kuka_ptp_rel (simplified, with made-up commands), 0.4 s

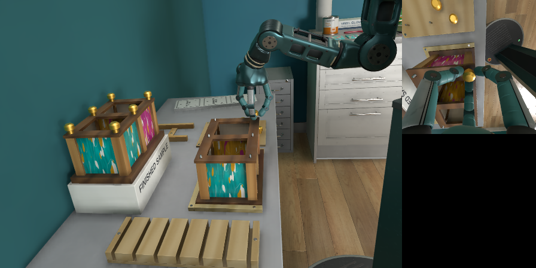R joints -61 -3 114 -24 -80 -144, 279 264 156, -1 -1 -100, -92 -38 1, 23, tips 0 -21 153, 18 10 153, -16 9 152. Torso joints 833. Base. Camera -560 735 525, 86 -30 -40, -37 -92 -11

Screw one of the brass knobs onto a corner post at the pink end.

PTP_REL {A1 -3.64, A2 2.38, A3 -2.71, A4 -11.59, A5 -9.00, A6 19.97}
GRIP(4.6)
SET_thumb({thumb_x 0.0, thumb_y 8.8, thumb_z -3.7})
SET_index({index_x -10.6, index_y -6.5, index_z -5.8})
SET_middle({middle_x 10.1, middle_y -5.8, middle_z -5.7})
